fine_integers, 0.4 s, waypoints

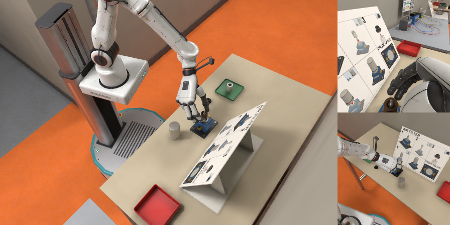R 601 -86 110, 50 -8 -87, -15 -99 0, 42, tips 22 35 177, 33 98 178, 8 98 178, -14 57 94, -31 56 85. Base. Camera 809 -790 1103, -29 53 -80, 92 38 -9
60138,-8616,10978,29856,-2181,8024,4214,2184,3476,17674,3337,9810,17817,848,9831,17783,-1430,5705,9376,-3062,5557,8469,0,0,0

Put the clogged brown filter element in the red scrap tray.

60150,-8569,10815,29850,-2190,8019,1323,2156,4453,17518,3345,9015,17731,849,9078,17705,-1430,5705,9176,-2962,5556,8269,-5,1,0
